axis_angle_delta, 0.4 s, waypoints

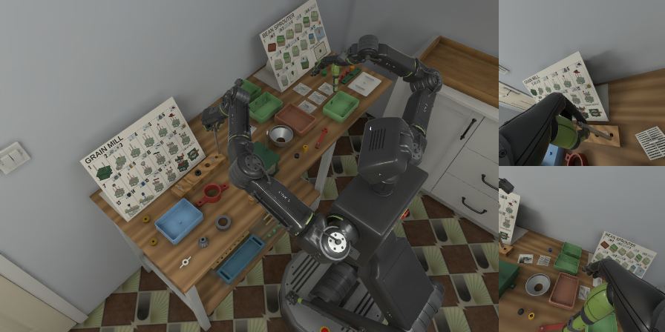R 435 -313 316, 4 25 -97, 98 -18 0, 96, tips 15 -12 123, 21 106 124, 4 106 125, -13 107 122, -28 104 102. L 653 78 215, 0 0 -100, -86 -52 0, 0, tips 15 -37 124, 16 -56 126, 7 -45 63, -10 -43 56, -22 -41 51. Base. Camera -91 690 1287, 40 -43 -81, -75 -67 -1

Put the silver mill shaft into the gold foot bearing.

right position: 0.0 0.0 0.0; rotation: -0.96 -0.16 0.24 0.1
left position: -6.7 -3.0 3.8; rotation: 0.11 0.13 -0.99 0.5; thumb: 0.2 -1.9 -0.8; index: 0.4 2.0 -0.8; middle: 0.0 0.0 0.0; ring: 0.0 0.0 0.0; little: 0.1 0.1 0.0
base: 0.0 0.0 0.0
